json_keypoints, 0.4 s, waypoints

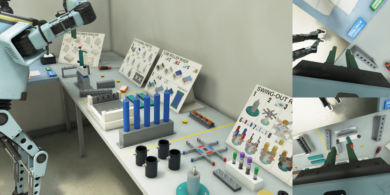R 429 -103 1166, 1 0 -100, 36 93 1, 32. L 418 267 993, -1 1 -100, 100 1 -1, 30. Base. Camera -666 -1689 1508, 69 61 -38, 66 -75 0
{"right": {"points": [427.9, -104.0, 1286.1, 419.5, -127.9, 1165.9, 438.4, -78.9, 1166.3]}, "left": {"points": [419.5, 265.9, 1113.2, 443.2, 267.1, 992.9, 392.9, 266.4, 993.5]}, "base": [0.0, 0.0, 0.000]}

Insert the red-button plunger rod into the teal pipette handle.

{"right": {"points": [401.3, -114.1, 1293.7, 392.1, -138.1, 1173.6, 411.1, -89.2, 1173.8]}, "left": {"points": [419.8, 266.1, 1113.1, 443.5, 267.3, 992.8, 393.2, 266.6, 993.5]}, "base": [0.1, -0.2, 0.000]}
